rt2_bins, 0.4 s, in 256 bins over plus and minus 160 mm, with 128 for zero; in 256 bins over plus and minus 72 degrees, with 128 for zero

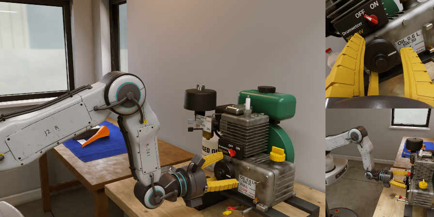R 683 -64 996, 99 -10 0, -10 -97 -21, 75. Camera 79 -602 1346, 57 80 -20, 81 -58 0

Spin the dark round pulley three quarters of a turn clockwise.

0 128 128 128 128 128 128 142
